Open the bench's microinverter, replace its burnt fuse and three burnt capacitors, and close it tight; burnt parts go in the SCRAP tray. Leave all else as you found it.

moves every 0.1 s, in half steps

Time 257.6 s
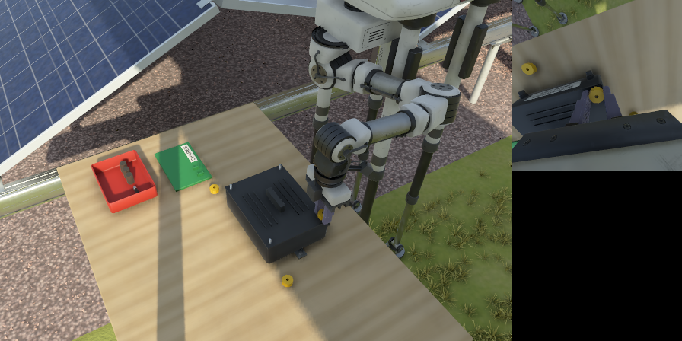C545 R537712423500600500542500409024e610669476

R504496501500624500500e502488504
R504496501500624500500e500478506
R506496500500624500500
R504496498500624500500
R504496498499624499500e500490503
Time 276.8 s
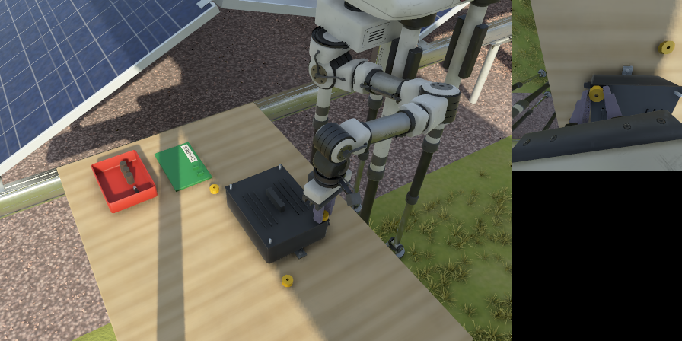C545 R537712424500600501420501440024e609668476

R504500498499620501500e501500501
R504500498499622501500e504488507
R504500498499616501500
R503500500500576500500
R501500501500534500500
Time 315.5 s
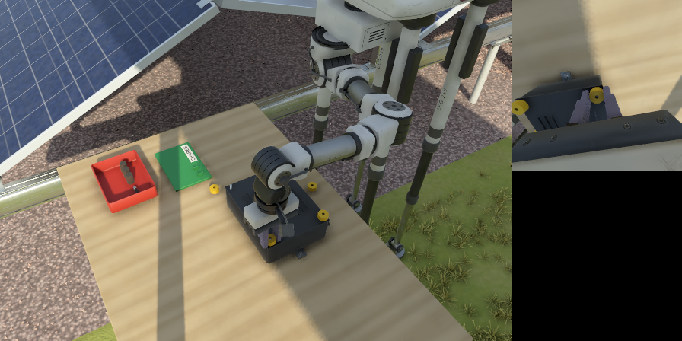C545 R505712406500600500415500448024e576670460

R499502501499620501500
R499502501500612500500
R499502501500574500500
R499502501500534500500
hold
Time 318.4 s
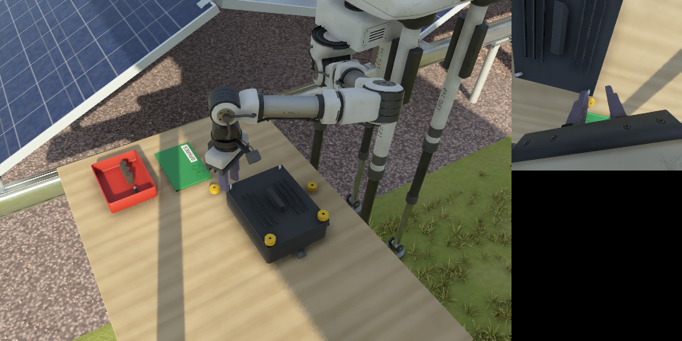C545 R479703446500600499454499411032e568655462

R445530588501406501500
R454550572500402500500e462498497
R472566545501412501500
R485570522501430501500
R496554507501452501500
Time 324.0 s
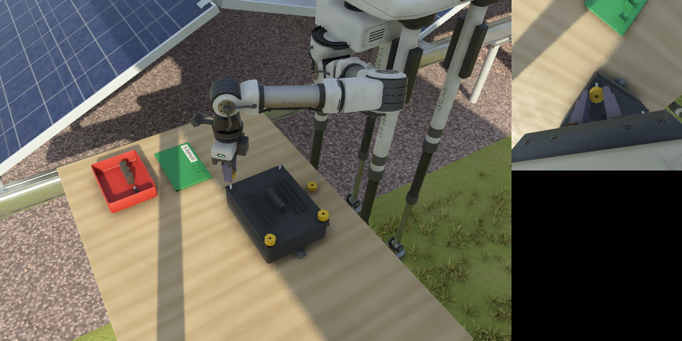C545 R481702449499600500525500597024e571651464

R500536500
R500532500
R500526500
R500520500
R500512500
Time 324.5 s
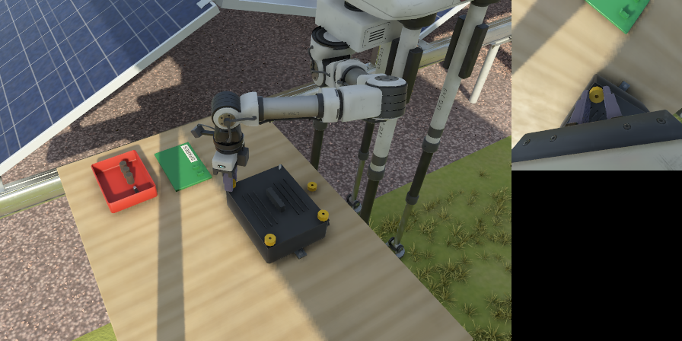C545 R481710449500600500526500597024e571654463

hold
hold
R500504500500550500500
R500504500500600500500
R500504500500622500500
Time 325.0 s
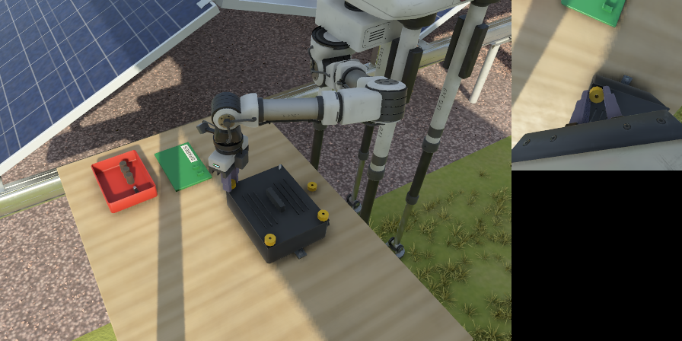C545 R481711449500600500557500582024e571656462

R500504500500624500500
R500504500500624500500e497538489
R500504500500624500500
R500504500500624500500
R500504500500626500500
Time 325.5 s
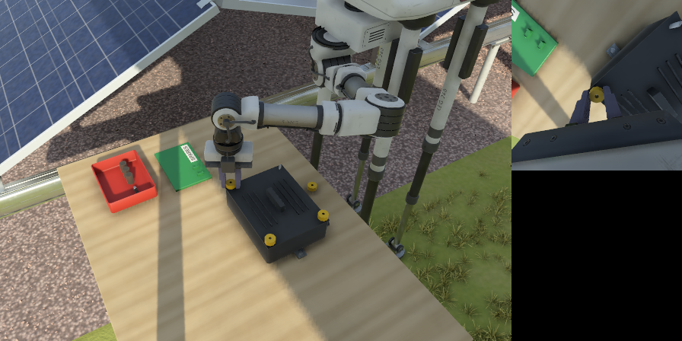C545 R481711449500600500600500496024e571665460

R500504500500626500500
R499504499500624500500
R500504500500624500500e500500500
R500504500500624500500
R500504500500624500500
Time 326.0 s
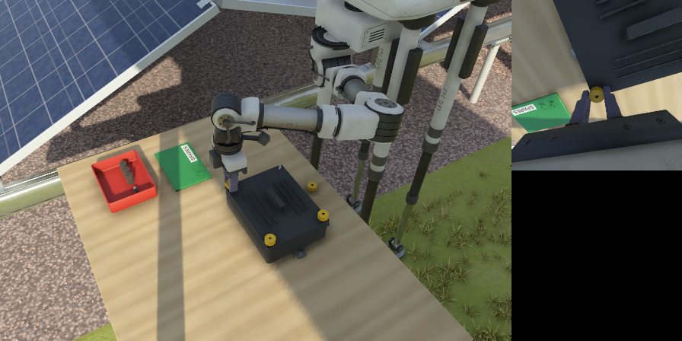C545 R481711449500600500529500404024e570668459

R500504500500624500500e500498500
R500504500500624500500e503486503
R500504500500624500500
R500504500500624500500
R499504501500624500500e501496501
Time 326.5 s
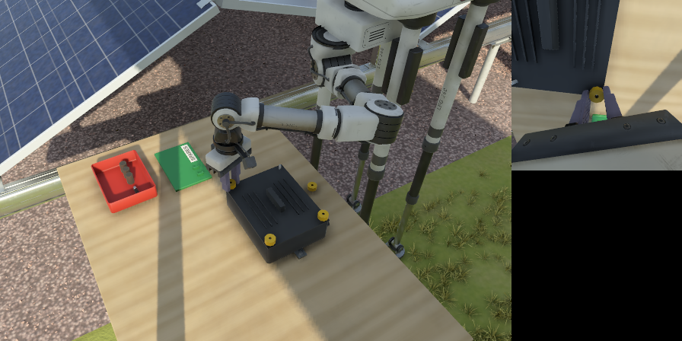C545 R481711449500600500435500424024e570669458

R499504501500624500500
R500504500500624500500e499506499
R500504500500624500500
R500504500500624500500e503490503
R499504501500624500500
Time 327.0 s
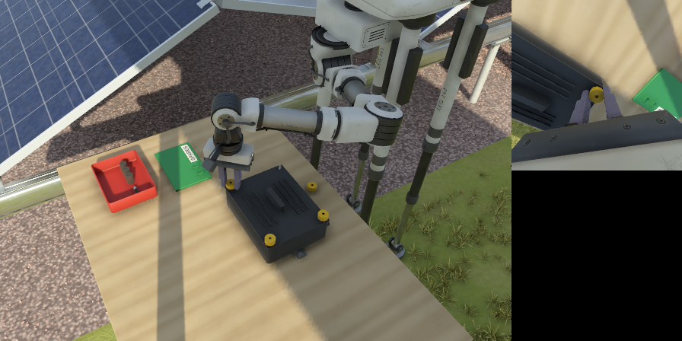C545 R481711449500600500407500536024e570668459

R499504501500616500510
R500504500500576500508
R500504500500530500500
hold
hold
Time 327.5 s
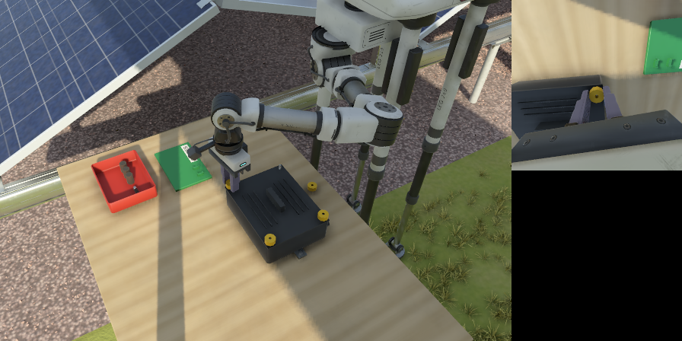C545 R481711449500600500440500580024e570669458

hold
hold
hold
hold
hold
R500500500500452500500
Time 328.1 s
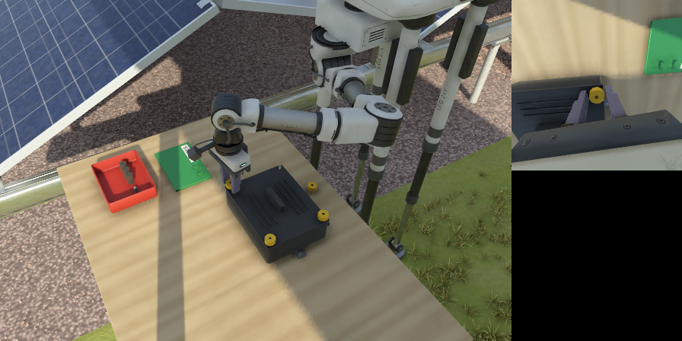C545 R481712449500600500440500580032e570670458

R500500500500402500500
R500500500500380500500
R500500500500378500500
R500500500500378500500
R500500500500378500500e505466510
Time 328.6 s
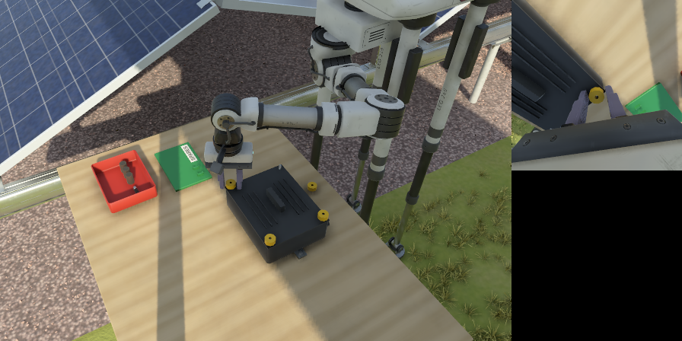C545 R481712449500600500400500503032e571664460

R500500500500378500500
R500500500500380500500
R500500500500380500500
R500500500500378500500
R500500500500378500500e501494501
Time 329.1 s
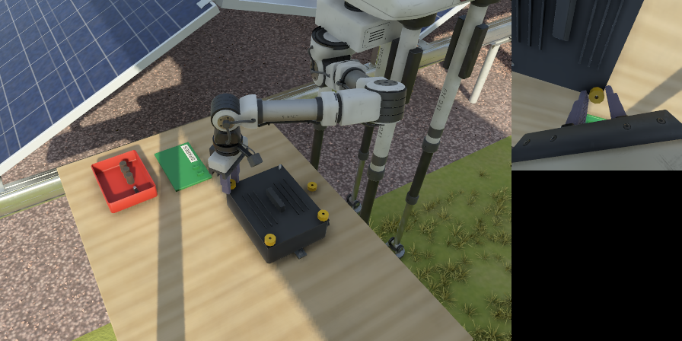C545 R481712449500600500462500407032e571655462

R500500500499378501500
R499500501499378501500e503502500
R500498500500378500500e501506499
R500500500500380500500e500502500
R500500500500380500500e501506499
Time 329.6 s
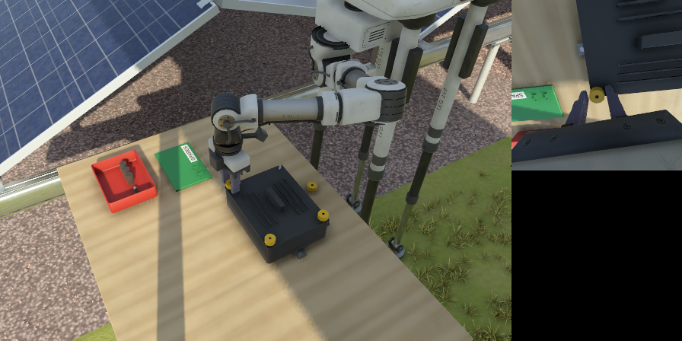C545 R481712449500600500558500418032e571655462

R500500500500378500500
R500500500500378500500e500500500
R500500500500378500500e501502499
R500502500500378500500
R501500499500378500500e500502500
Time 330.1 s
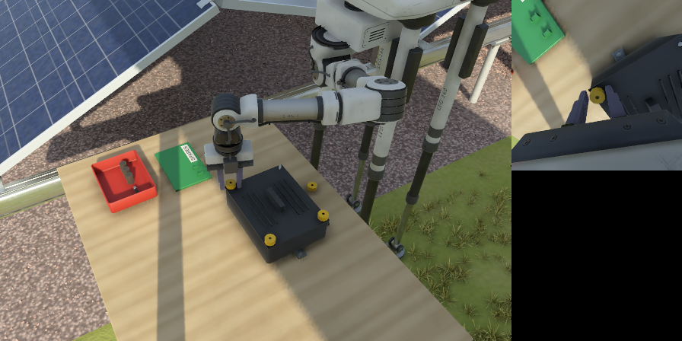C545 R481712449500600500599500515032e571654463

R500498500500378500500e500502500
R500500500500378500500
R500500500500388500483
R500500500500428500500
R500500500500472500500
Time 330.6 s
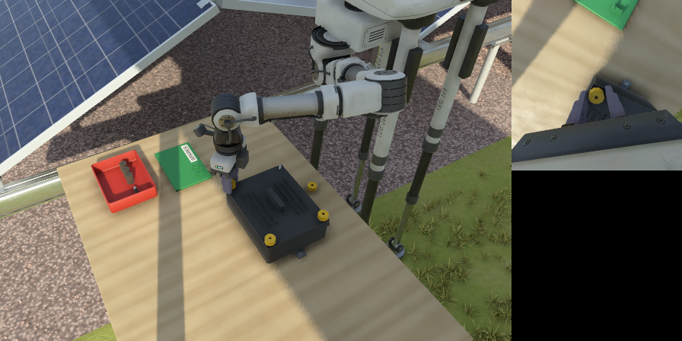C545 R481712449500600500536500593032e571651464

hold
hold
hold
hold
R500500500500500500490
R499500501
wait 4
R499498501500550500500e503522491
R499498501500600500500
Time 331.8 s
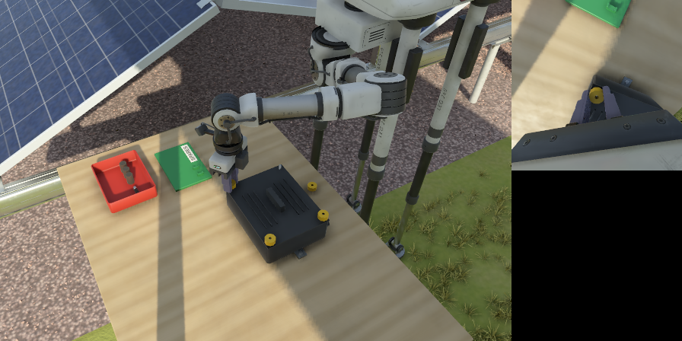C545 R481712449500600500543500590023e571652464

R499496501500622500500
R499496501500624500500
R499496501500624500500
R499496501500624500500
R499496501500624500500
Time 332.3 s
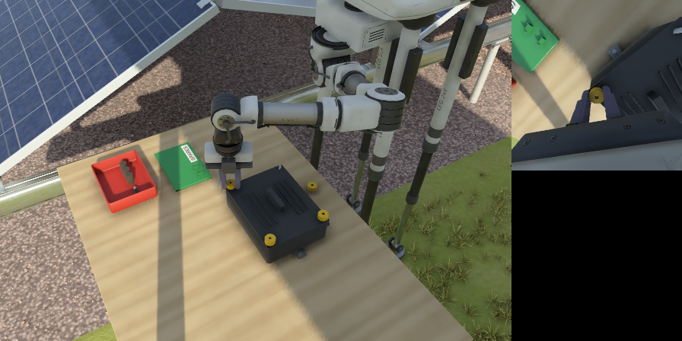C545 R481712449500600500600500491023e571660461

R499496501500624500500
R499496501500626500500
R499496501500626500500
R499496501500624500500
R499496501500624500500e497510497
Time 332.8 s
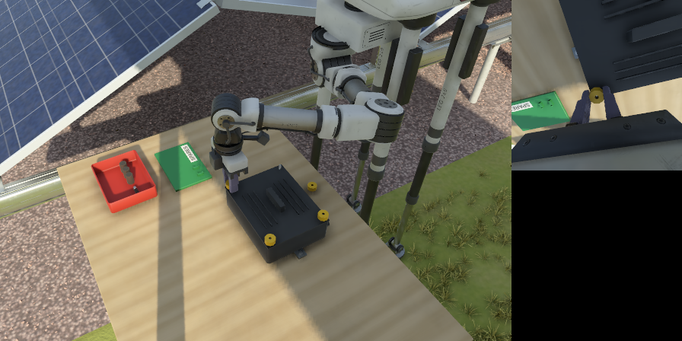C545 R481712449500600500534500406023e571667459

R499496501500624500500e497498500
R499496501500624500500
R499496501500624500500
R499496501500624500500e499492501
R499496501500624500500e500484503
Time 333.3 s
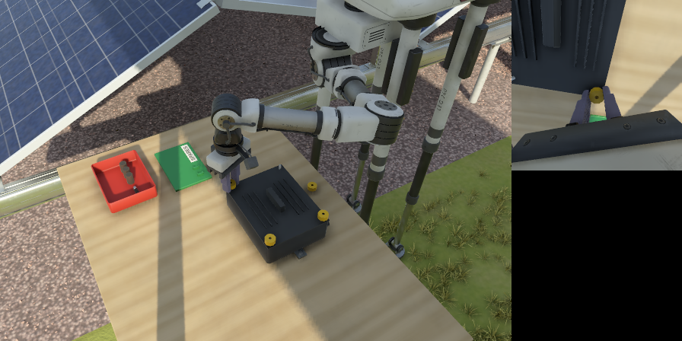C545 R481712449500600500430500428023e571668459

R499496501500624500500
R499496501500622500500
R499496501500622500500e499492501
R499496501500624500500
R499496501500624500500
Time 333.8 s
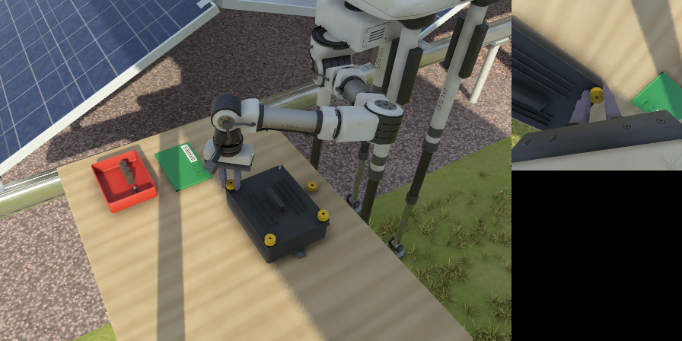C545 R481712449500600500405500532023e571668459

R499496501500624500500e497498500
R499496501500614500510e502482504
R499496501500572500509
R499496501500528500500
hold
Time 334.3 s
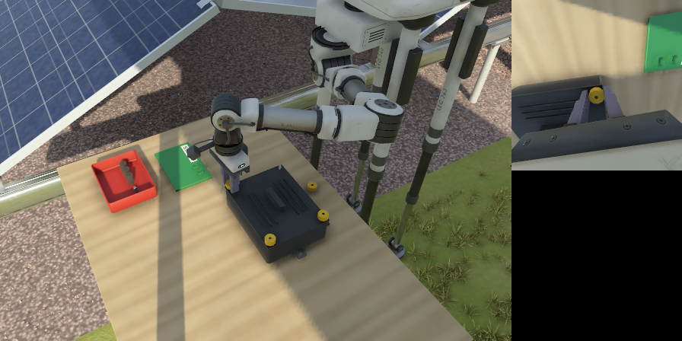C545 R481712449500600500445500583032e571667459

hold
hold
hold
hold
R500500500500450500500
R500500500500400500500
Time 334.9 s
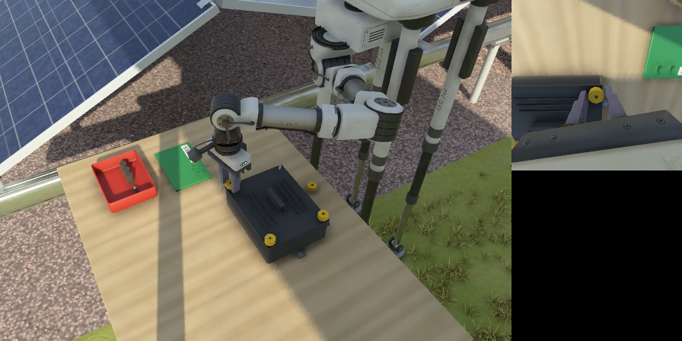C545 R481711449500600500426500568032e570667459

R500500500500380500500
R501500501500378500500
R500500500500378500500
R500500500500378500500e503464511
R500500500500376500500
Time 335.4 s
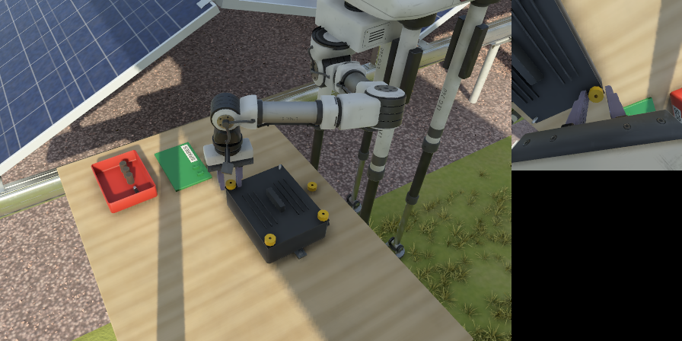C545 R481711449500600500403500475032e571659461

R501500501500376500500
R500500500500378500500e503492503
R500500500499378501500e503500500
R500500500499378501500e500500500
R500500500500378500500e499504499
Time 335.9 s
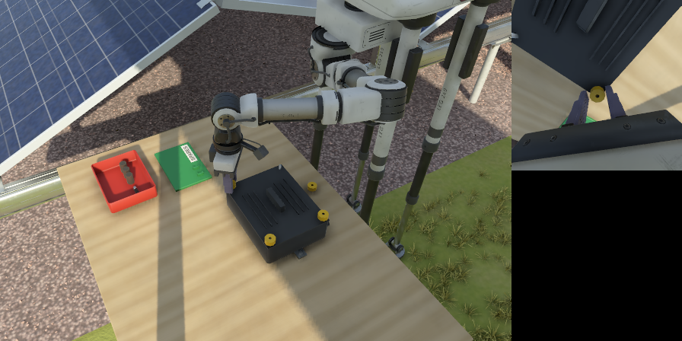C545 R481711449500600500481500402032e571655462

R500500500500376500500
R499500499500376500500e500500500
R501500499500378500500e501504499
R500500500501378501500e500500500
R500500500500378500500e500500500
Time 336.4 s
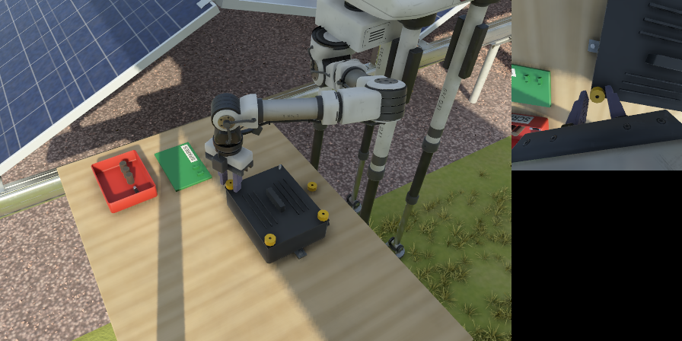C545 R481711449500600500586500449032e571655462

R500500500500378500500
R500500500500376500500e500506497
R500500500500376500500e501504499
R500500500500378500500e500502500
R500500500499378499500e500500500
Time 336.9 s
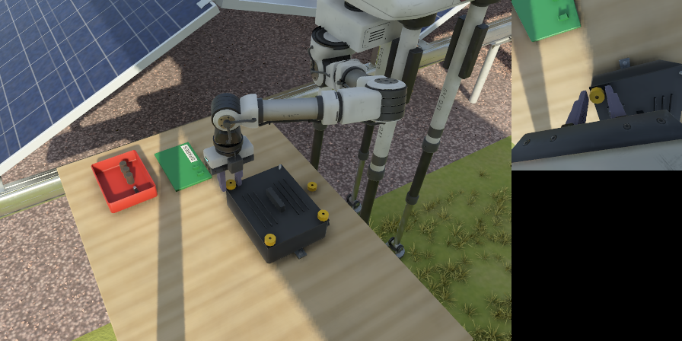C545 R481712449500600500589500546032e571655462

R500500500500378500500
R500500500500386500483
R500500500500426500500
hold
R500500500500496500500
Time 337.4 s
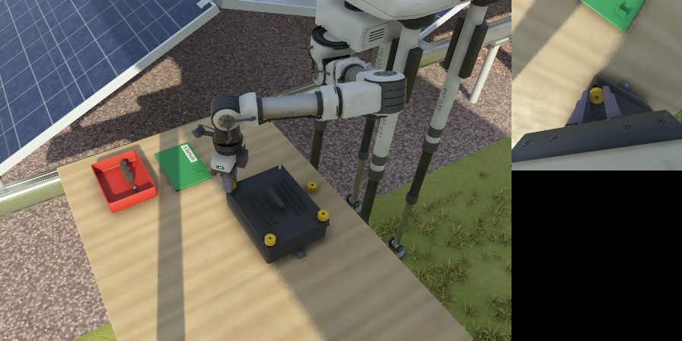C545 R481711449500600500532500595023e571651464

hold
hold
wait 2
R501500501500550500500
R501500501500600500500
R501500501500622500500e502542486
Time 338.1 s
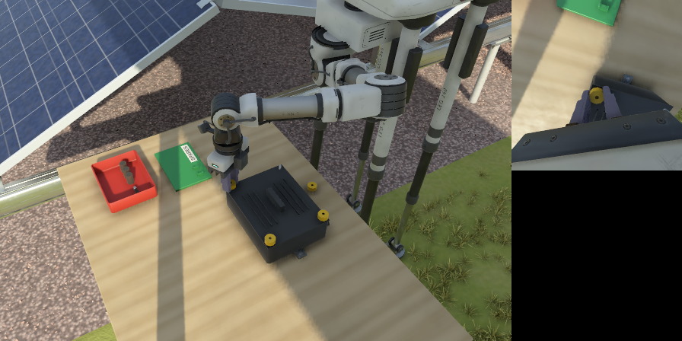C545 R481711449500600500562500579023e571654463

R500500500500624500500
R500500500500624500500
R500500500500622500500
R500500500500622500500
R499500499500622500500
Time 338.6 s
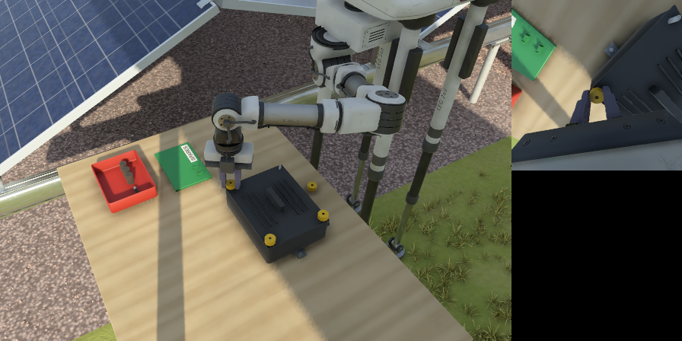C545 R481712449500600500598500479023e571663460

R499500499500622500500
R499500499500624500500
R497500500499624499500
R497500500499622499500e496502499
R497500500499622501500e501494501
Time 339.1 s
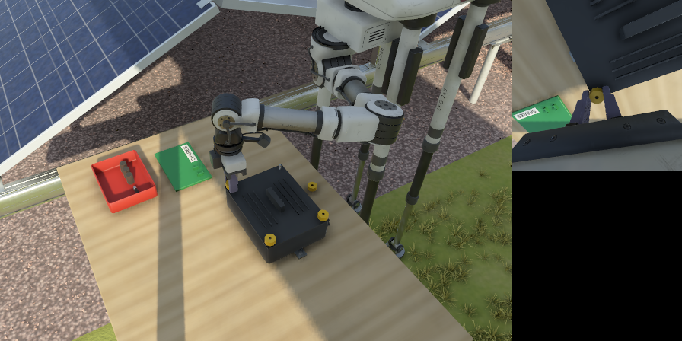C545 R481712449500600500524500403023e571668459

R497500500499624501500
R496500502499624501500
R496500502499624501500e499492501
R496500502499622501500
R497500503499622501500
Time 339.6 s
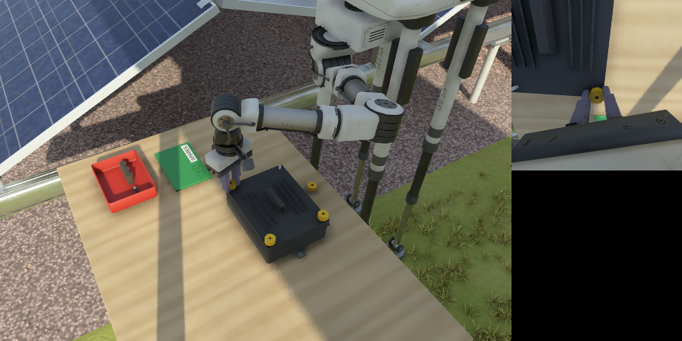C545 R481712449501600500423500436023e570668459

R497500503501624501500e499506499
R497500503501624501500e504484504
R497500503501624501500
R499500504501624501500
R499500504501622501500e500500500
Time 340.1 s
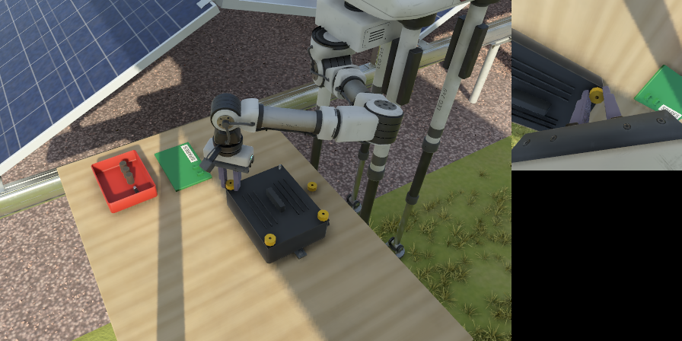C545 R481712449500600499409500542023e570669459

R499500504501614501510e503488503
R500500503501574501509
hold
R500500500501504499500
hold
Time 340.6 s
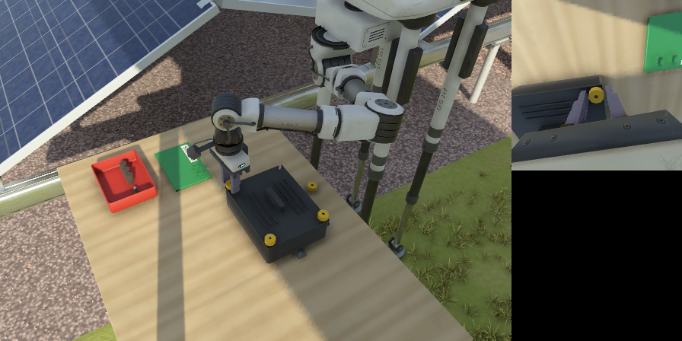C545 R481712449500600500445500583032e571667459

R499500501500500500500
hold
hold
hold
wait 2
R501500499500450500500
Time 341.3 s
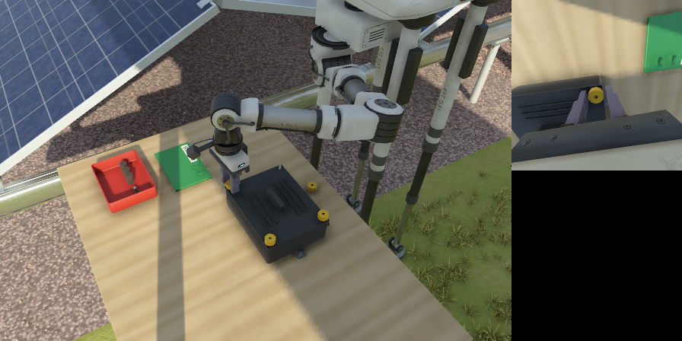C545 R481712449500600500445500583032e570667459

R501500499500400500500
R500500500500378500500
R500500500500378500500
R500500500500378500500
R501500501500378500500
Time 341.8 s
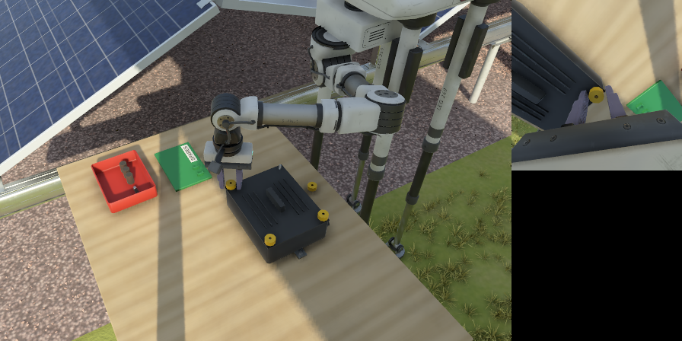C545 R481712449500600500400500497032e571661460

R500500500500378500500
R500500500500376500500
R500500500500376500500e500476508
R500500500499378501500e503494503
R500500500499378501500e501498501
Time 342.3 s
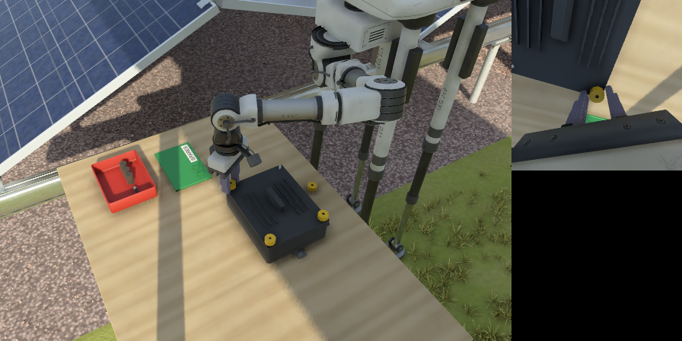C545 R481712449500600500460500409032e571655462

R500500500501378501500e500508497
R500498500501378501500
R500500500500376500500e500500500
R500500500499376499500e499504499
R500500500500378500500
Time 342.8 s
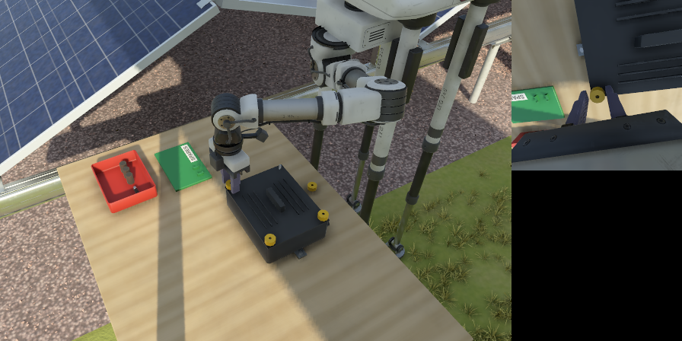C545 R481712449500600500565500424032e571656462

R500500500500378500500e501504499
R500500500500378500500
R500502500500378500500e500508497
R500498500500376500500e501504499
R500500500500376500500
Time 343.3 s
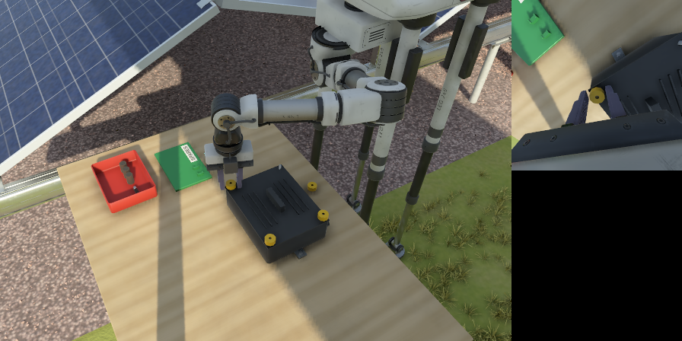C545 R481712449500600500599500514032e571656462

R500500500500378500500e500500500
R500500500500378500500
R500500500500386500483e499488504
R501498499500426500500
R500500500500472500500
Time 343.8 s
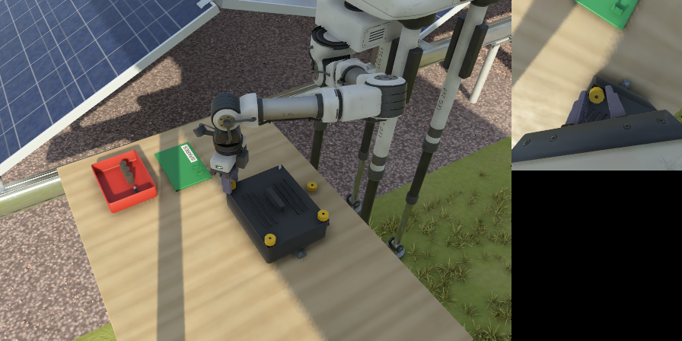C545 R481711449500600500533500594028e571653463

hold
hold
hold
R501502501500550500500
R500502500500600500500
R500502500500622500500
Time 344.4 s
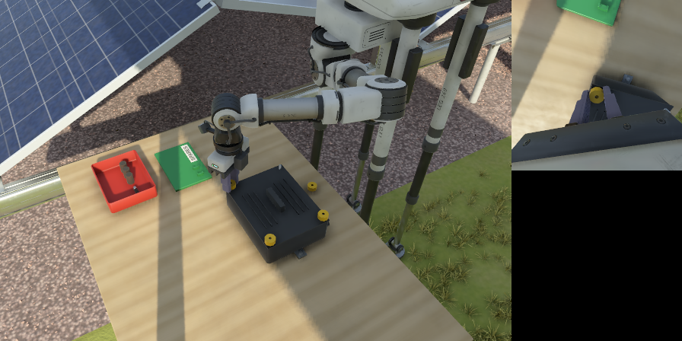C545 R481711449499600500553500585024e571656462

R500502500500622500500
R500502500500622500500
R500500500499624499500
R500500500499624499500
R500500500500624500500
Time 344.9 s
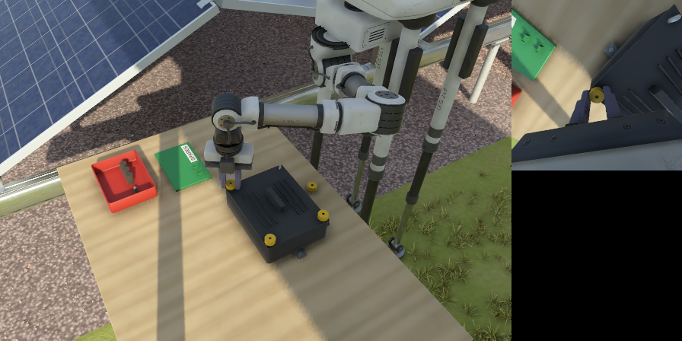C545 R481712449500600500599500490024e571663460

R499500499500622500500
R499500499500622500500
R497500500499622501500
R497500500499624501500e499506499
R497500500499624501500e501496501
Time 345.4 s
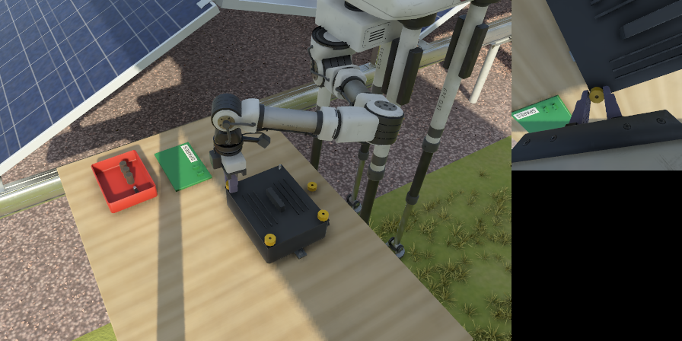C545 R481712449500600500534500406024e571668459

R497500500499622501500
R497500500499622501500
R499500501499624501500e501492501
R499500501499624501500
R499500501500622500500
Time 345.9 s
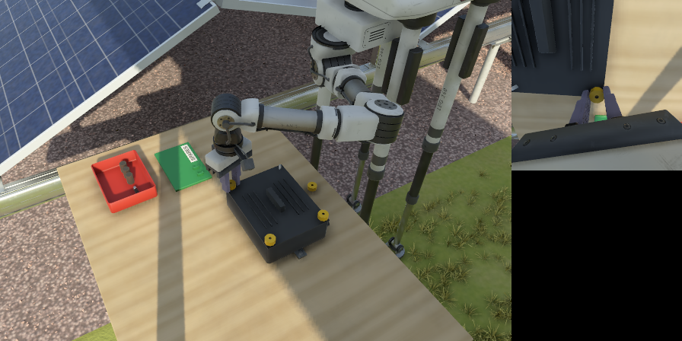C545 R481712449500600500423500437024e570668459

R497500503500622500500e500502500
R497500503500624500500e504484504
R499500501500624500500
R499500501500624500500
R500500503500622500500e504498501
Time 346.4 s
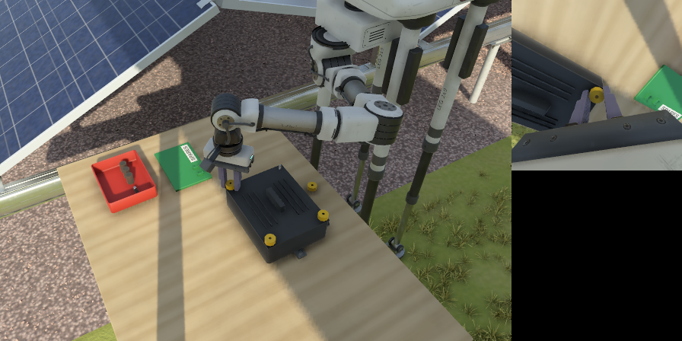C545 R481712449500600500409500542024e570669458

R500500503500614500510e500486503
R500500503500574500508
hold
hold
R500500500500500500500
